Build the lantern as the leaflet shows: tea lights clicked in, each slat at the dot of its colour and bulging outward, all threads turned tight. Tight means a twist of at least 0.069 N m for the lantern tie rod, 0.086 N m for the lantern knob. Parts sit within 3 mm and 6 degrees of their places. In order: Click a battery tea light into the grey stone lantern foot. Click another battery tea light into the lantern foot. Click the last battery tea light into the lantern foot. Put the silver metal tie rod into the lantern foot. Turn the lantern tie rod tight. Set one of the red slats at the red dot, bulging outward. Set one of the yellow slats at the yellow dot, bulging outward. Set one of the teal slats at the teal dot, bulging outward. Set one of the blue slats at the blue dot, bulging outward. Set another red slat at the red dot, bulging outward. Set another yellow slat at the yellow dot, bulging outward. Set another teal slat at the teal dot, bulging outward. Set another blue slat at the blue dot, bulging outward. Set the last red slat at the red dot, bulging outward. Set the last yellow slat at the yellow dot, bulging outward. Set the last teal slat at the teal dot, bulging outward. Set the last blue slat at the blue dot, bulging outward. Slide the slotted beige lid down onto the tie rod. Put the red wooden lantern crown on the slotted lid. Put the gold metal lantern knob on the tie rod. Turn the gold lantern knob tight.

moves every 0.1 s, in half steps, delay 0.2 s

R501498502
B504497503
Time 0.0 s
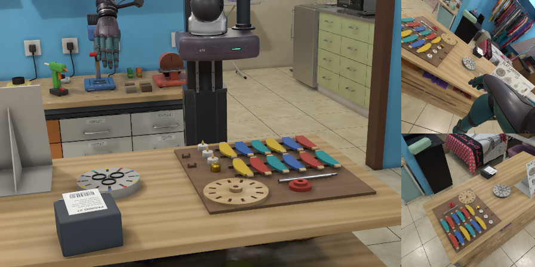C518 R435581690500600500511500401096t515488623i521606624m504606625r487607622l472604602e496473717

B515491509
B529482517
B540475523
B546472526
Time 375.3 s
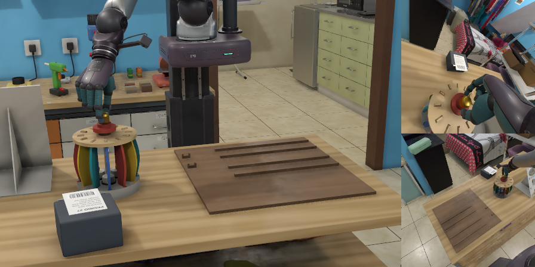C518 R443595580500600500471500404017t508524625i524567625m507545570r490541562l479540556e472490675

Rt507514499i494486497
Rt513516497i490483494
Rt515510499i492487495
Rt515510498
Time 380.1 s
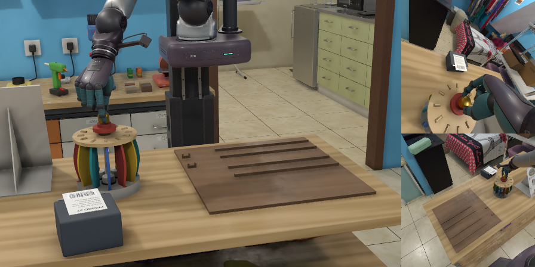C518 R442595580500600500471500404009t509529625i524561626m507545570r490541562l479540556e472490675

Rt510519493i496483493
Rt508520493
Rt501499499i497502500
Rt499496500i499505500
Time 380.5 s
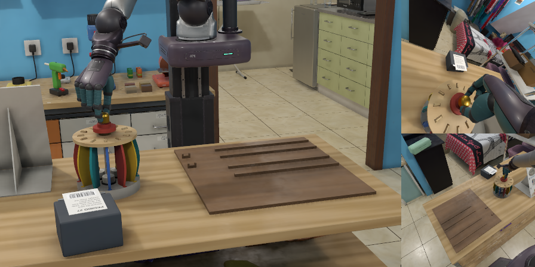C518 R442595580500600500471500404011t517527625i516562625m507545570r490541562l479540556e472490675

Rt499495500i500505500
Rt495497500i504503500
Rt488501500i511499500
Rt484506500i515495500
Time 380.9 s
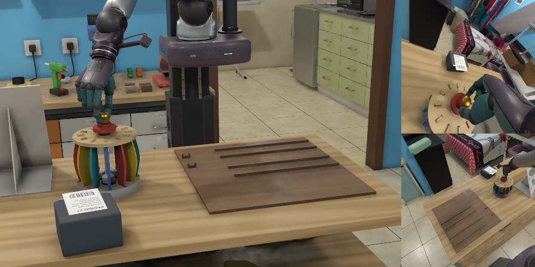C518 R443595580500600500471500404018t517523624i515567625m507545570r490541562l479540556e472490675

Rt486508500i513492500
Rt495510500i505491499
Rt506513499i496487497
Rt513516497i491483494
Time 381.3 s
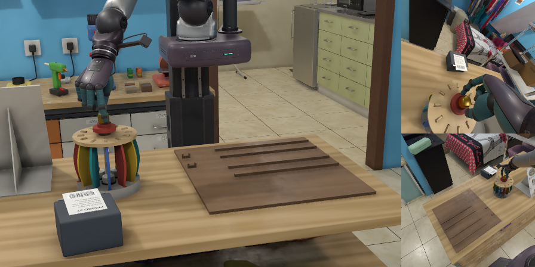C518 R443595580500600500471500404007t499530625i532560625m507545570r490541562l479540556e472490675

Rt515511498i491486495
hold
Rt514511498
Rt514513497i493486494
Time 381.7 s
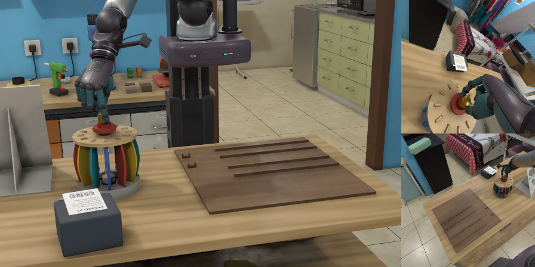C518 R442595580500600500471500404004t503532625i529558625m507545570r490541562l479540556e472490675

Rt514514496i493485493
Rt514516495i493485493
Rt513517494i494484493
Rt512519493
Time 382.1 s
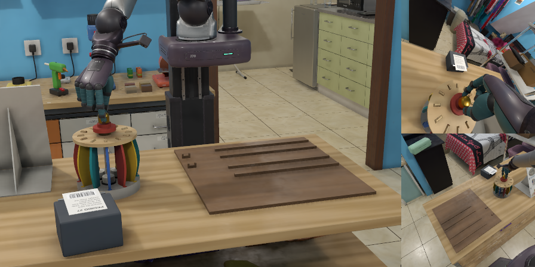C518 R442595580500600500471500404010t509528625i523561626m507545570r490541562l479540556e472490675

Ri498482493
Rt504501499i497501499
Rt502498499i498503499
Rt501496500i499505500
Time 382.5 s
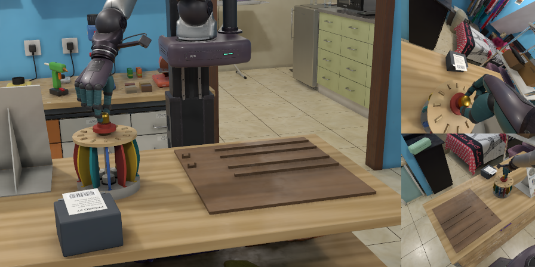C518 R442595581500600500471500404013t516526625i516563625m507545570r490541562l479540556e472490675

Rt498497500i502503500
Rt491500500i508501500
Rt485504500i514496500
Rt484508500i514493500
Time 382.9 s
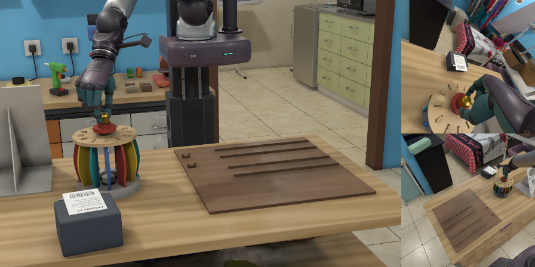C518 R443595580500600500471500404019t514523624i518567625m507545570r490541562l479540556e472490675

Rt491509500i508492500
Rt501512499i499489498
Rt511515498i493484495
Rt514516497i491483494
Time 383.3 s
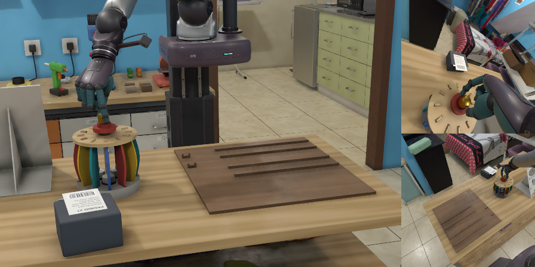C518 R443595580500600500471500404005t500532624i531559625m507545570r490541562l479540556e472490675

Rt515510499i492486495
Rt515510498i491486494
hold
Rt514513496i491485493
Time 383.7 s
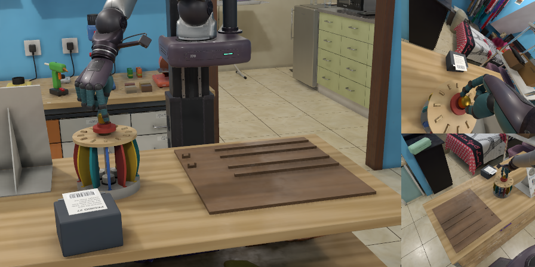C518 R442595580500600500470500404004t504532625i529558625m507545570r490541562l479540556e472490675

Rt514515495
Rt513517494i492484492
Rt512518494i495483493
Rt510519493i497482493
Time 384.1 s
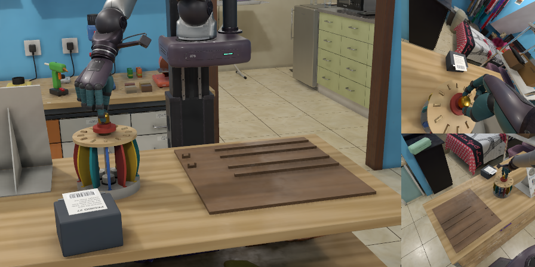C518 R442595580500600500471500404011t511528625i522562626m507545570r490541562l479540556e471490675

Ri500482494
Rt501498500i498502500
Rt499495500i498505500
Rt498495500i500505500
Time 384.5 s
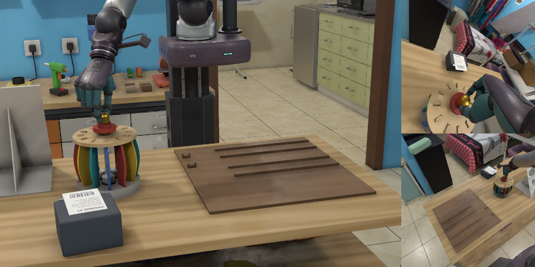C518 R442595581500600500471500404012t518527624i515563625m507545570r490541562l479540556e471490675

Rt493498500i505502500
Rt487502500i512498500
Rt483507500i515494500
Rt488509499i512492499
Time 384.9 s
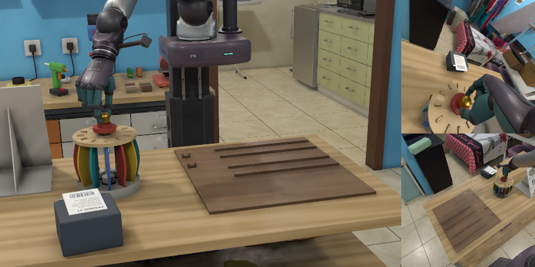C518 R443595580500600500471500404018t513523625i518567626m507545570r490541562l479540556e472490675

Rt497510499i503490498
Rt508514499i495486497
Rt513516498i491483495
Rt515510499i492487495
